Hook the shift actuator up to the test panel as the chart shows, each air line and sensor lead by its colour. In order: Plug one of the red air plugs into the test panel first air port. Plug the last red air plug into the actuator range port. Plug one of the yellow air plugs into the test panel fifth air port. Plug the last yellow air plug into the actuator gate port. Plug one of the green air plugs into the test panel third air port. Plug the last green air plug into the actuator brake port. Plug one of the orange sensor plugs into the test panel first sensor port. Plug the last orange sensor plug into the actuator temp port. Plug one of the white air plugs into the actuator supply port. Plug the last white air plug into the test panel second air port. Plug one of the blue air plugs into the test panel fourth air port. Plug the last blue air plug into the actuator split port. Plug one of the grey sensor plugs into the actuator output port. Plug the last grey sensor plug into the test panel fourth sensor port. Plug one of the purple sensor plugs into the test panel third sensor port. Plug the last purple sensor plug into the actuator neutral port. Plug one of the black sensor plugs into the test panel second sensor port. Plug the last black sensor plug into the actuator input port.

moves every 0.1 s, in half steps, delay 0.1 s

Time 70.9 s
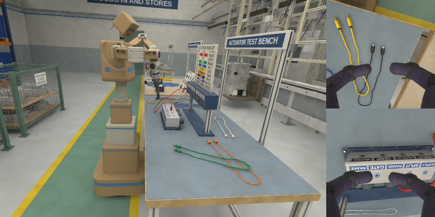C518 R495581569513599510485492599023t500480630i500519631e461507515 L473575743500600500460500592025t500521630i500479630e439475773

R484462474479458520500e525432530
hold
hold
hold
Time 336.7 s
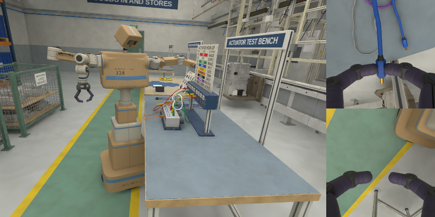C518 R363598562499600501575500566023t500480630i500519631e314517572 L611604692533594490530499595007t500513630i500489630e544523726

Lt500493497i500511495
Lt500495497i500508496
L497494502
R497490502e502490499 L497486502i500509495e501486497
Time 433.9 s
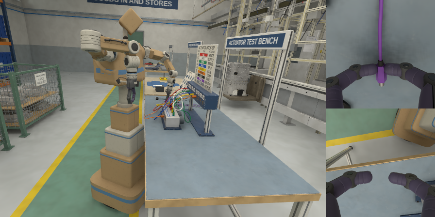C518 R459575499499600500509500600023t500480630i500519631e415494473 L515634711486599503481500402009t500513629i500488630e502519729

Lt500487492i500520487
L498504500
Lt500486491i500522486
L500498500
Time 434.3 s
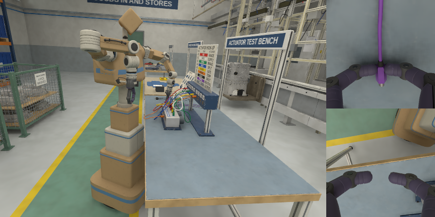C518 R459575499499600500509500600023t500480630i500519631e415494473 L515635711487599502481500402009t500513629i500488630e502519729

hold
hold
hold
L498498500
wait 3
Lt500487491i500521487
Lt500493496i500511495
Lt500501500i500501500
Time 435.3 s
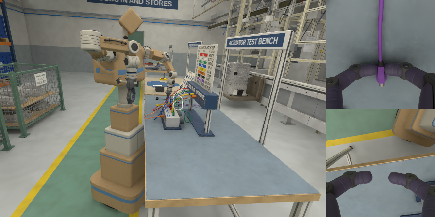C518 R459575499499600500509500600023t500480630i500519631e415494473 L515635711487599502481500402009t500513629i500488630e502519729

Lt500503500i500498500
Lt500504500i500496500
Lt500507500i500492500
Lt500507501i500491501
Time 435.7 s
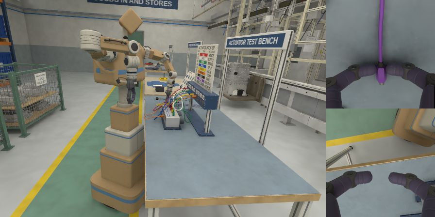C518 R459575499499600500509500600023t500480630i500519631e415494473 L516635711487599502481500402015t500517629i500485630e502519729

Lt500504501i500495501
Lt500501501
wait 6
L496496499
hold
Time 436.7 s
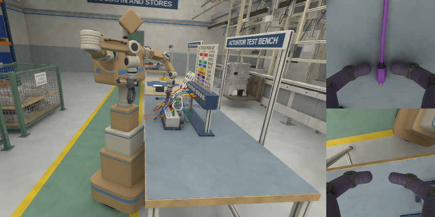C518 R459575499499600500509500600023t500480630i500519631e415494473 L515635711487599502481500402026t500521630i500479631e502519729

hold
L498492500
L501464496
L509432490500498500500
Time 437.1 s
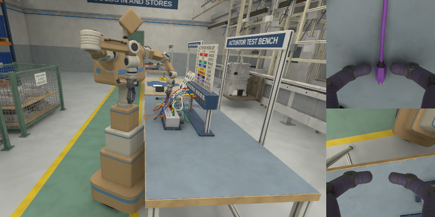C518 R459575499499600500509500600023t500480630i500519631e415494473 L515633711487599502481500402026t500521630i500479631e501517731

L536426470500488500500
L566434448500478500500
L586446432501470502500
L591460427501468502500
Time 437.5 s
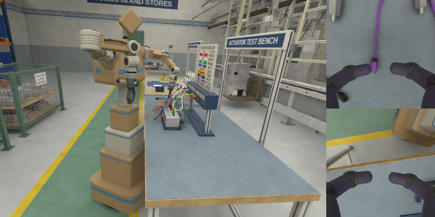C518 R459575499499600500509500600023t500480630i500519631e415494473 L525619703487599500492499400026t500521630i500479631e505514727

L585482430501470502500
L574504439500474500500
L546534464500482500500
L516552485500490498500
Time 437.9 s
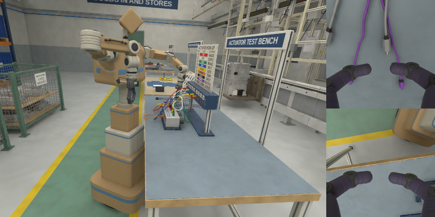C518 R459575499499600500509500600023t500480630i500519631e415494473 L543618689486599498512500401026t500521630i500479631e516517713

L500540498500496498500
hold
hold
hold
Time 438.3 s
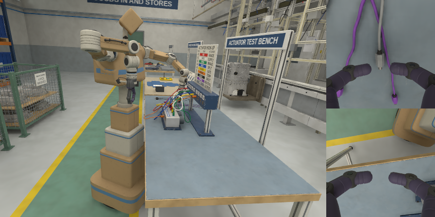C518 R459575499499600500509500600023t500480630i500519631e415494473 L544625689486599498515500401026t500521630i500479631e517520711

L491520502t500499500i500501500
L487540503500502500500t500496499i500504499
L489542502t500499500i500501500
L495532503500502498500t500498499i500503499
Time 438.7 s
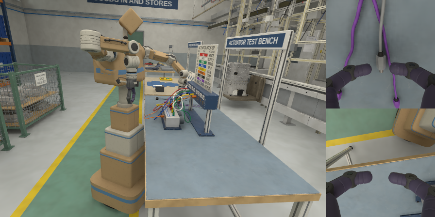C518 R459575499499600500509500600023t500480630i500519631e415494473 L542631689486599498514500401022t500519630i500481630e517524710

L495518511t500500501i500500501
L495504519t500500501i500500501e500496502
L494498525t500501500i500499500
L494496523
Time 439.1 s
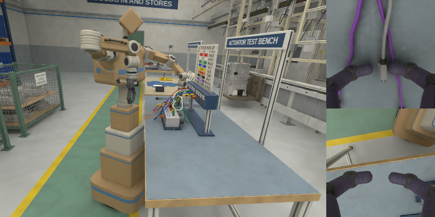C518 R459575499499600500509500600023t500480630i500519631e415494473 L542634691486599498514500401021t500519630i500481631e517525710

L496496516
hold
Lt500499500
hold
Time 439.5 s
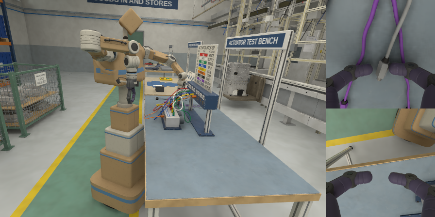C518 R459575499499600500509500600023t500480630i500519631e415494473 L541634694486599498514500401022t500520630i500481630e516524711

L496498499500504500500
L499498498500516500500
L501498496500530500500
L501498494500538500500
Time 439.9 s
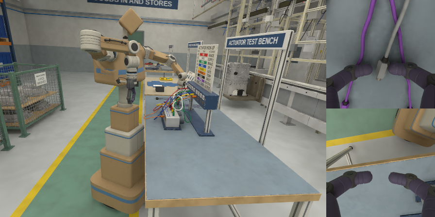C518 R459575499499600500509500600023t500480630i500519631e415494473 L541634694486599499506500400022t500519630i500481630e517524710

L501500494500538500500
L501504496500524500500
L500508500
L498506501
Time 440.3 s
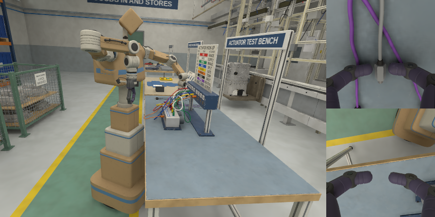C518 R459575499499600500509500600023t500480630i500519631e415494473 L542635693486599502485500401022t500519630i500481630e519524708

Li500500501
Lt500501501
hold
Lt500496501i500504501
hold
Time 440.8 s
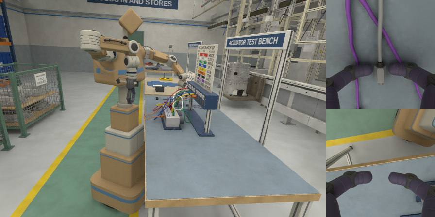C518 R459575499499600500509500600023t500480630i500519631e415494473 L542636693486599502484500401021t500519630i500482630e519525707

Li500504501
Lt500497500i500505500
Lt500500499i500502499
Lt500496497i500508496
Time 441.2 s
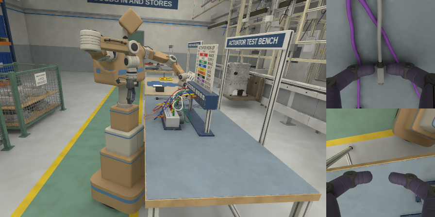C518 R459575498499600500509500600023t500480630i500519631e415494473 L542636693486599502484500401014t500516630i500485630e519525707

Lt500492495i500514492
Lt500490495i500515492
hold
Li500514493
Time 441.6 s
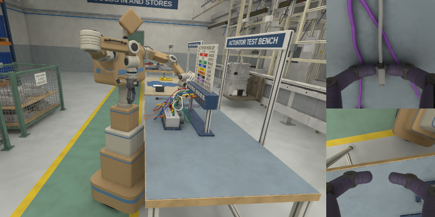C518 R459575499499600500509500600023t500480630i500519631e415494473 L542636693486599502484500401011t500515629i500487629e519525707

hold
hold
L495464497t500487492i500518490
L488426491t500486492i500519489
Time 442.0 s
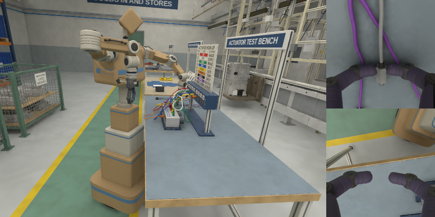C518 R459575499499600500509500600023t500480630i500519631e415494473 L542633693486599502484500401010t500515629i500489628e518523708

L472404469t500485491i500519489
L455404446
L443408429
L434418423500498502500
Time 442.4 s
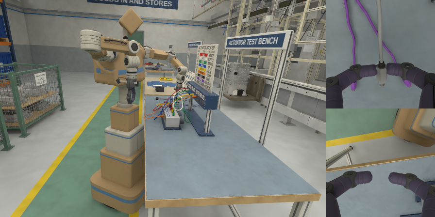C518 R459575499499600500510500600023t500480630i500519631e415494473 L536617685487599502484500401009t500515630i500489628e516515715

L426426423501494504500
L421428426504484507500e521470472
Re504500501 L421426434510460509500e526456459
L420422438517436508500e529442447
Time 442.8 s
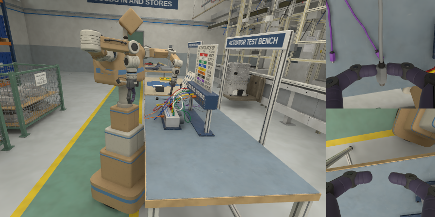C518 R459575499499600500509500600023t500480630i500519631e415494473 L521601669485599503493502400009t500515630i500489628e517509714

L423434443519424507500e527450447
L424446441519416505500e525464438
L430462440518416500500
L435470437519416496500
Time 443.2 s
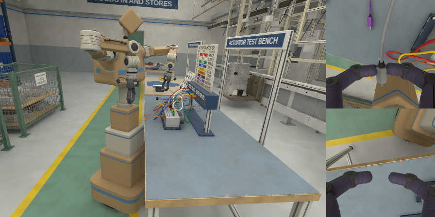C518 R459575498499600500509500600023t500480630i500519631e415494473 L503588655481598506553516417009t500515630i500489628e524498699

L442480435520416494500
L447488430518414494500
L458498426516414492500e512494396
L467506424515416489500
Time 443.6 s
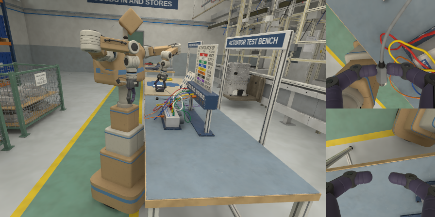C518 R459575498499600500510500600023t500480630i500519631e415494473 L493586640482598508592520466009t500515630i500489628e528496678

L475512424513416487500
L480516421511416486500
L482518422510418484500e481506399
L482520422509418481500e473494399
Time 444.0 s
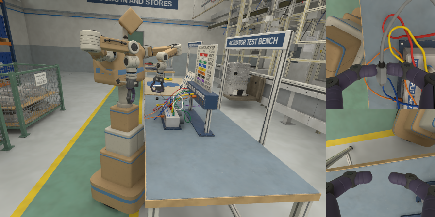C518 R459575498499600500509500600023t500480630i500519631e415494473 L488589623488599509596510526009t500515630i500489628e526497655

L484522422507416481500e467504406
L487526423502416482500e464520417
L492544428501416480500
L500564438499418479500
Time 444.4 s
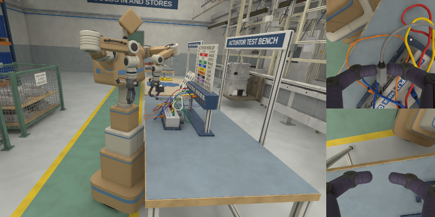C518 R459575498499600500510500600023t500480630i500519631e415494473 L486596606497600508563496577009t500515630i500489628e518501636

L510584457495418476500
L520596476491422475500
L529598488487430476500
L532586493487444478500
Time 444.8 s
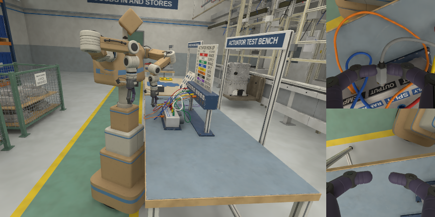C518 R459575498499600500510500600023t500480630i500519631e415494473 L490616598509599506511493599009t500515630i500489628e512518628

L532564487488460483500
L525542481489474485500
L515522487494486490500
hold
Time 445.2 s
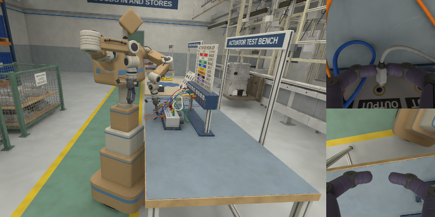C518 R459575498499600500509500600023t500480630i500519631e415494473 L495626595517598503489499599009t500515630i500489628e510525627

Lt500486492i500518491
Lt500490494i500513494
Lt500493496i500508497
hold
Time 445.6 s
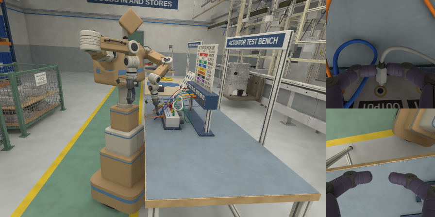C518 R459575498499600500509500600023t500480630i500519631e415494473 L495627595518598502489500599010t500515630i500489628e509526626

L499498504
hold
L499498504
hold
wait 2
